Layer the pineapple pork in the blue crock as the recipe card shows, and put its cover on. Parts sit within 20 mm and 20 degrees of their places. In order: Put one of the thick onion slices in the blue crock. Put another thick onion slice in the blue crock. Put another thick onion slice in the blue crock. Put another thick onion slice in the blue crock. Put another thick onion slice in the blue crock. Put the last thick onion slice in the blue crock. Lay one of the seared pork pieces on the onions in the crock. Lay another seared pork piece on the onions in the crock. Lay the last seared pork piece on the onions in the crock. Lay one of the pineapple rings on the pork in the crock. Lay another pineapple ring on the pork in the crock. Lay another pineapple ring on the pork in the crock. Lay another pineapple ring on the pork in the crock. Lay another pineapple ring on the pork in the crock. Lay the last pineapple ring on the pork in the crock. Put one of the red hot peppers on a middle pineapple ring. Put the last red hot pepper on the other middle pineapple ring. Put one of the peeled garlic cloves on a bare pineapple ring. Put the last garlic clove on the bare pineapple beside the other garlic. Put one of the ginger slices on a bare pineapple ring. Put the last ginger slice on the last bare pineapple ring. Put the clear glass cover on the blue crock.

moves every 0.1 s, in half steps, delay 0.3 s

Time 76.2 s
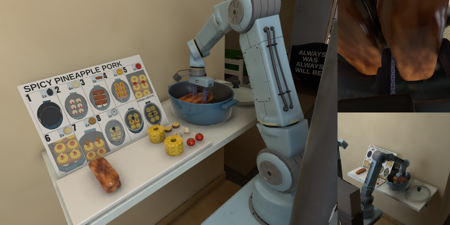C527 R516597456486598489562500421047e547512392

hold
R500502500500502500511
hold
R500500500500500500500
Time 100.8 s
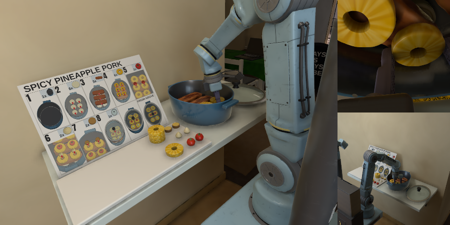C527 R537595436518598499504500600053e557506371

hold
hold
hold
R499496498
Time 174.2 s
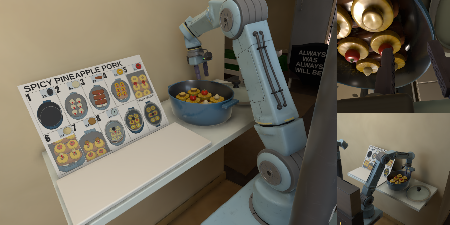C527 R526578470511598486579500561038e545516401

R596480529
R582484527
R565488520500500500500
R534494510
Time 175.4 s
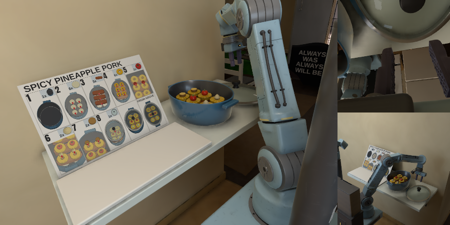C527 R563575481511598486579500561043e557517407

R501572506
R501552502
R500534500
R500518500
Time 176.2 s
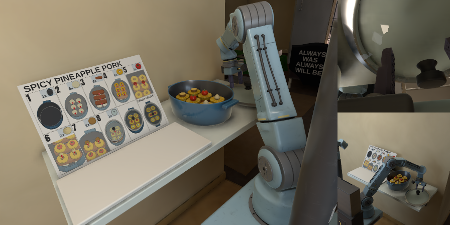C527 R564599485511598486579500561056e556522415

R521498497
R541498493
R550500480
R544502468
R535500467
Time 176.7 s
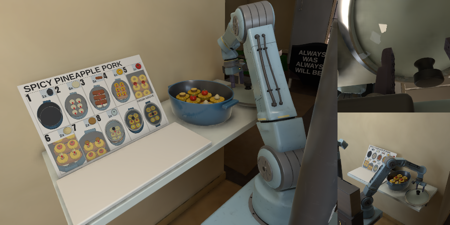C527 R567599484511598486579500561056e556522414

R522500476
R509500487
R503500496
hold
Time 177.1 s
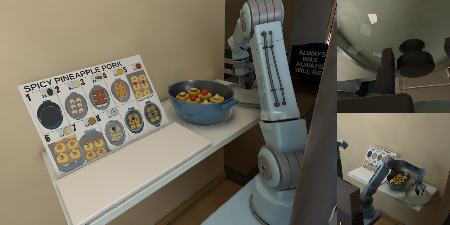C527 R575599478511598486579500561056e560519410

hold
R500500500500500500460
R500500500500500500460
R500500500500500500460
R500500500500500500460
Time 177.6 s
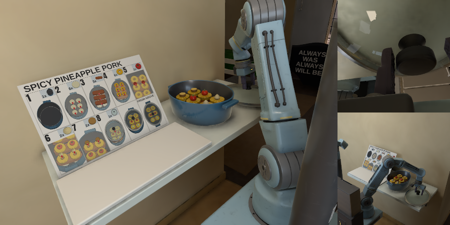C527 R576599477511598486579500561056e561518409

R500500500500500500460
hold
R500496500
R500480500
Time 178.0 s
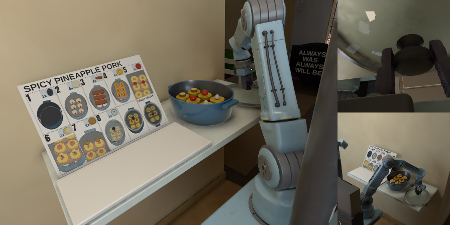C527 R576599477511598486579500561040e561518409

R500458500
R500430500
R500408500
R500394500
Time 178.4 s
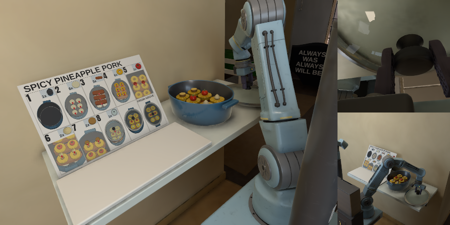C527 R576598477510598486579500561039e561518409

R493394499
R461422483
R426454462
R408480451
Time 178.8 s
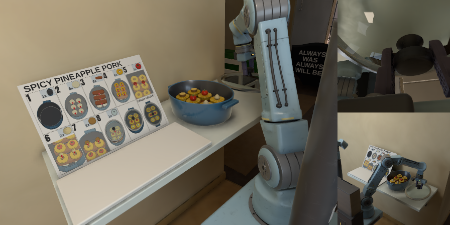C527 R576580477510598486579500561039e561516404

R405490450
R403494451
R402494449
R402494449
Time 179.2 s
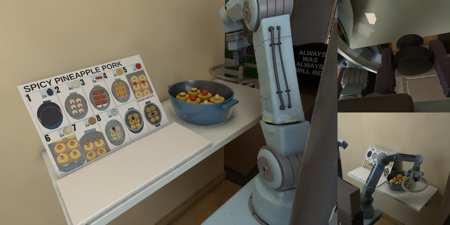C527 R562569470511598486579500561039e558512396

R402492449500498500500
R403492451
R405492450
R419494457
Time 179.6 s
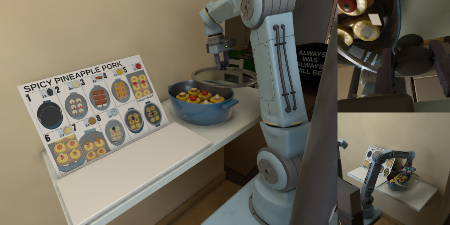C527 R541568460510598486579500561039e554510388

R438496468
R465496483
hold
hold
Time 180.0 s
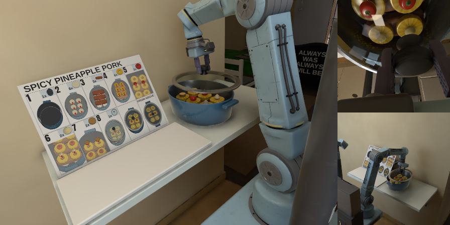C527 R520567450510598486579500561039e550509384

R502498499
hold
R500508500
R501530502501500497500
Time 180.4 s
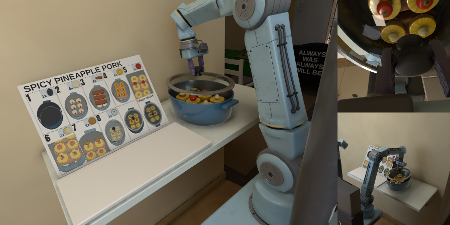C527 R516567448510599486579501562039e549509384

R503540501
R502534499
R502520499
hold
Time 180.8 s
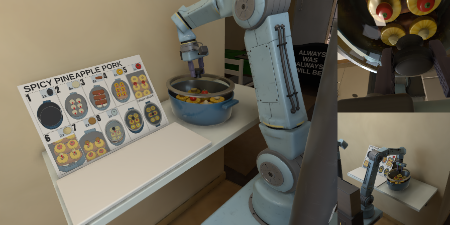C527 R516570448511598486579500562039e549509384

R500498500
hold
hold
R502500499500500500517
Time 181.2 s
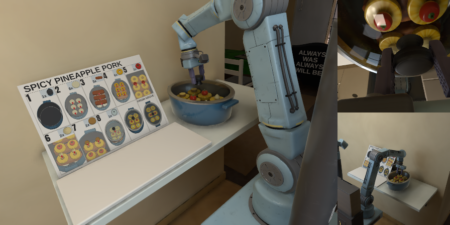C527 R516576448511598486579500562039e548510385

hold
hold
hold
R497490499
R496470497
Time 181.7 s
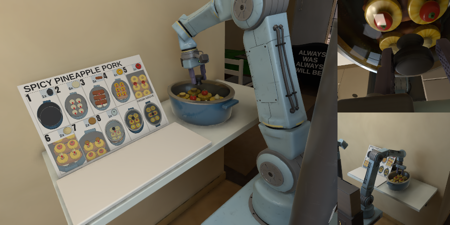C527 R516576448511598486579500562053e548509385

R498450487
R503434474
R511434453
R516448428
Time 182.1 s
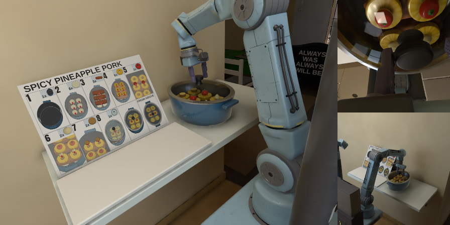C527 R516573448511598486579500562056e549509384

R519466415
R519476411
R520480417
R516484432
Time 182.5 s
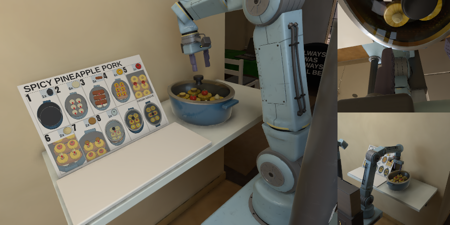C527 R518560437511598486579500561056e554507374

R510490455
R504496480
hold
hold
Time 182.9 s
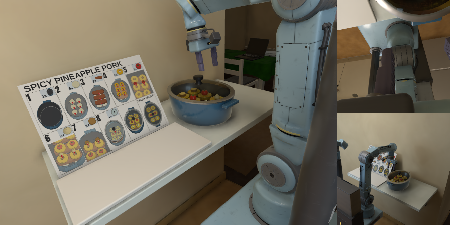C527 R521555420511599486579500561056e562505360

hold
hold
hold
hold
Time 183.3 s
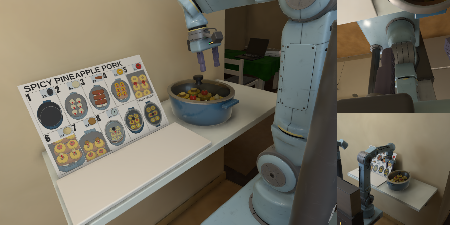C527 R521555417511598486579500562056e563505358

hold
hold
hold
hold
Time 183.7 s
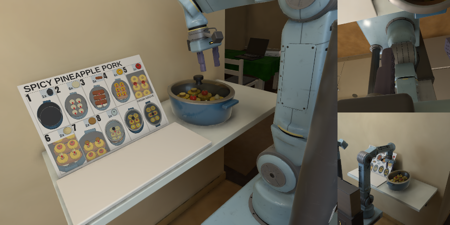C527 R521555418511598486579500562056e563505358

hold
hold
hold
hold
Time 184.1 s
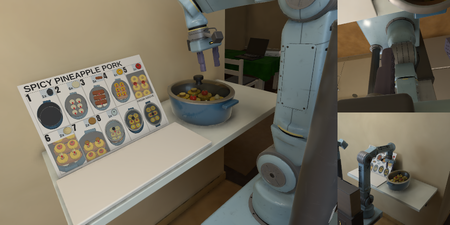C527 R521555418511598486579500562056e563505358

done
